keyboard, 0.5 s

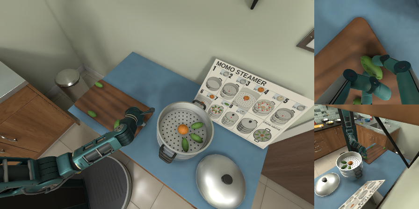R -93 703 310, 6 93 37, -16 38 -91, 32, tips 0 30 107, 18 11 154, -19 11 153. Base. Camera 739, 1 87 49, 100 -1 0

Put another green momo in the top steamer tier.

> r20 x17 index -1 0 -2 middle 0 -1 -1
